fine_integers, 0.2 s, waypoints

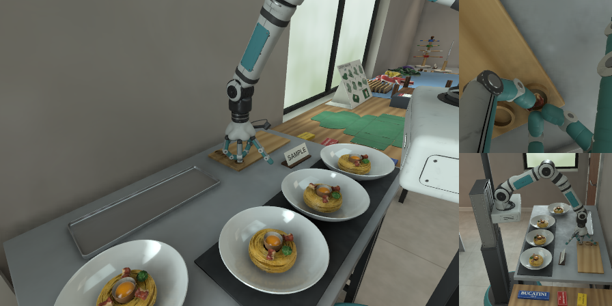R 610 -102 26, 0 0 -100, 12 99 0, 13, tips 0 -14 133, 108 -34 134, 9 12 133, -8 12 133, -106 -35 135. Base. Camera 201 557 456, 51 -73 -46, -83 -56 -3
61002,-10167,2609,1904,31307,-59,1260,0,-1398,13322,10805,-3441,13375,863,1202,13300,-786,1173,13312,-10618,-3484,13502,0,0,0

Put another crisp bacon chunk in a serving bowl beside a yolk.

61036,-10090,3111,1986,31338,93,978,0,-1189,13191,11116,-3532,13074,785,1105,13214,-753,1070,13247,-11017,-3624,13074,2,-29,0
